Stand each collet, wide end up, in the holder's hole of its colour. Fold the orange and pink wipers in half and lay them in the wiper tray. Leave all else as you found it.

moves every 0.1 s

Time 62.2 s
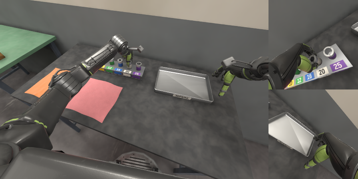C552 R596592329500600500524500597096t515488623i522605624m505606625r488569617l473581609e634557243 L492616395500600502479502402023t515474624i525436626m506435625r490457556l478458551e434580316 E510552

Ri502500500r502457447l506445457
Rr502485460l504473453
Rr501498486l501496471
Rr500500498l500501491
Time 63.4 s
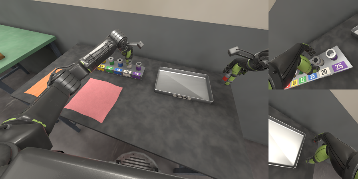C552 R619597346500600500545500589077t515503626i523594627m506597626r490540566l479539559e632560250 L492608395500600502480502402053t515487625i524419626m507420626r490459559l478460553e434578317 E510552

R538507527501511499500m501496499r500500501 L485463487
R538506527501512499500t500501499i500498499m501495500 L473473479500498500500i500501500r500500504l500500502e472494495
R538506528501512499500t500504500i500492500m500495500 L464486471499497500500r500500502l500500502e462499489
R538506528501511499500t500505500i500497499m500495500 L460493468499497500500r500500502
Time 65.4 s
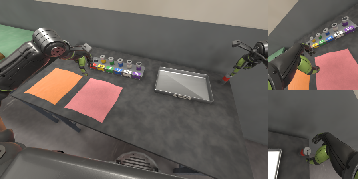C552 R648608369500600500570499572064t515507624i524586625m506587625r490540566l479539560e619563275 L443592354500600500494500400053t515487625i524420626m507419625r490459566l478461560e383570285 E510552

R494523500t500505500i500495500m500495500
R497522499
R499518499t500510500i500490500m500490500
R499511499t500512500i500488500m500488500
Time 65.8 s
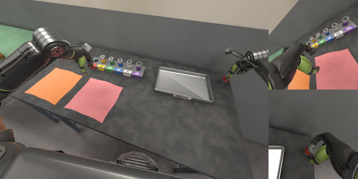C552 R647618369501600500570500572050t515514624i524579626m506579625r490540566l479539560e618566274 L442592354500600500494500400053t515487625i524420626m507419625r490459566l478461560e383570285 E510552

R499504499t500511500i500488500m500488500
Rt500510500i500488500m500488500
Rt500510500i500495500m500490500
Rt500509500i500494500m500495500
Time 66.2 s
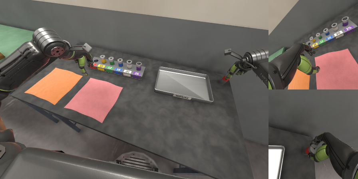C552 R647618369501600500570499572027t515525625i524567626m506566626r490540566l479539560e618567274 L443592354500600500494500400053t515487625i524420626m507419625r490459566l478461560e383570285 E510552

Rt500504499i500496499m500497499
R500497499t501519494i499489497m499490496r500500497l500500498
R500486499t503532487i497483494m499484492l501500497
R499471499t503531488r500500497
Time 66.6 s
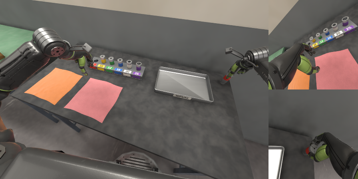C552 R646615369500600500570500572023t515527624i524565625m506566625r490540564l479539558e618566274 L442592354499600500494500400053t515487625i524420626m507419625r490459566l478461560e383570285 E510552

R499456499t503531487m500484492r500500497l501501497
R498448498t503532486i498482493m500483492r500500497
R492449500500499500500t503532487m499484493r500500497l500500498
R483457504500497500500t503530488i498483494r500500497l500500498
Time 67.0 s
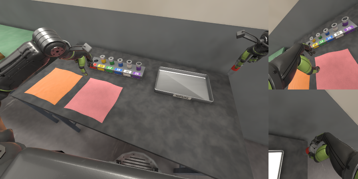C552 R644595369500600500569499573023t515527624i524564625m506565625r490540561l479540555e620558275 L442592353499600500494500400053t515487625i524420626m507419625r490459566l478461560e383570285 E510552

R468474509500494500500
R456489513500492500500t503528489i498485495m500486494r500501497l500501498
R450497514500492500500t503527490i498486495l500501498
R450497514500491500500t502526490m500487494
